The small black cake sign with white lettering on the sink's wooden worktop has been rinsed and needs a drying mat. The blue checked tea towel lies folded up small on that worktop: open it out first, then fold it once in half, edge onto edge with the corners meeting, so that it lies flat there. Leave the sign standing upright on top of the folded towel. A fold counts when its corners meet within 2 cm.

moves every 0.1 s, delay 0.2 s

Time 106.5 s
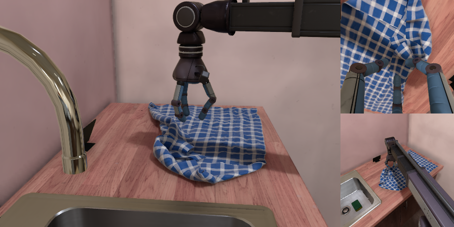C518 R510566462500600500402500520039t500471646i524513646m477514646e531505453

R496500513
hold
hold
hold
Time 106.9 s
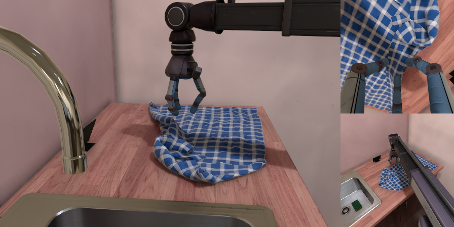C518 R507566471500600499401500514043t500470647i526515647m474515647e529505459

R500502500
R499507500e500508499
R500516500e500516499
R500525500e501523499
R500533499e501527499
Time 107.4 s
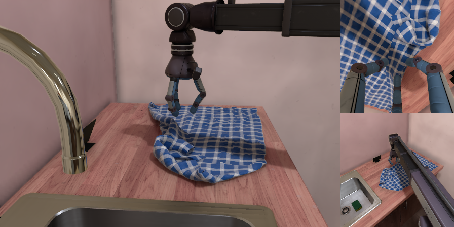C518 R507568471500600500401500514043t500470647i526515647m474515647e528507459

R500535499e501529499
R500535500e501528499
R500535500e501528500
R500534500e501528500
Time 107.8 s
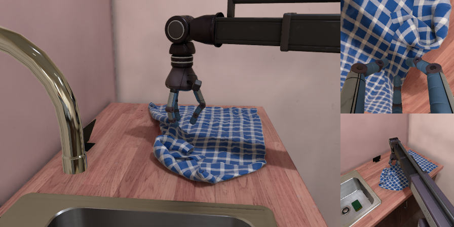C518 R507577471500600500401500514043t500470647i526515647m474515647e529517459

R500530500e501528499
R500522500e501522499
hold
hold
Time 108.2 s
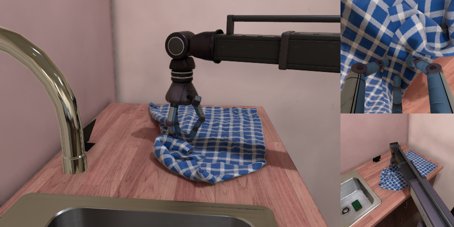C518 R507588471500600500401500514043t500470647i526515647m474515647e529526459

hold
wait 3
Rt500506500i495498500m505498500
hold
Rt500506500i495497500m505497500
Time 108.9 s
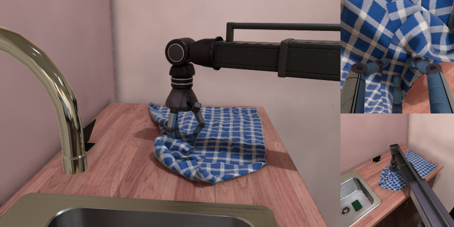C518 R507589471500600500401500514042t500472647i525514647m475514647e529527459

Rt500506500i495497500m505497500
Rt500506500i495497500m504497500
Rt500506500i495497500m505497500
Rt500506500i495497500m505497500
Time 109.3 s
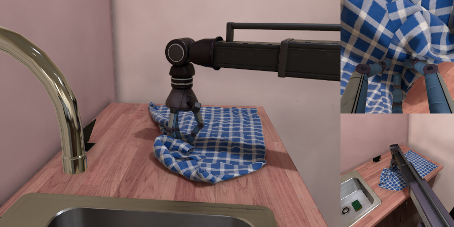C518 R507589471500600500401500514027t500480647i519511647m481511647e529527459

Rt500506500i495497500m505497500
Rt500506500i495497500m505497500
Rt500506500i495497500m505497500
Rt500506500i494497500m505497500
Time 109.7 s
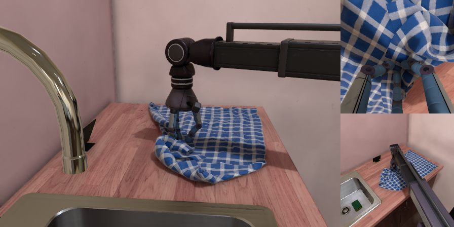C518 R507589471500600500401500514015t500486647i515508647m486508647e529527459

Rt500506499i494497499m505497499
Rt500506499i494496499m506497499
Rt500506499i494497499m506497499
Rt500505500i494497499
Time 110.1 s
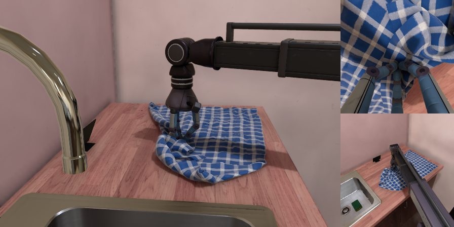C518 R507589471500600500401500514003t500493647i509505647m490506647e529527459

Rt500502499i497498498m503498498
Rt500506497i492495496m508495496
Rt500509495i487492493m513492493
Rt500511495i486491492m514492492
Rm514492492
